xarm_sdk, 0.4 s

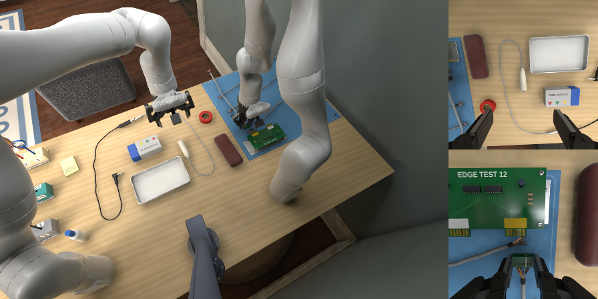R 354 -326 847, -1 0 -100, -5 100 0, 31. L 372 -56 1003, 0 0 -100, 0 100 0, 85. Camera -101 -26 1608, 44 -19 -88, -41 -91 0
right.set_servo_cartesian([354.0, -326.0, 846.8, -179.8, -0.4, -177.2])
right.set_gripper_position(312)
left.set_servo_cartesian([372.0, -55.8, 1003.1, 180.0, 0.0, 180.0])
left.set_gripper_position(850)

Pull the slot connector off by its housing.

right.set_servo_cartesian([359.8, -321.5, 829.5, -180.0, 0.1, -178.7])
right.set_gripper_position(0)
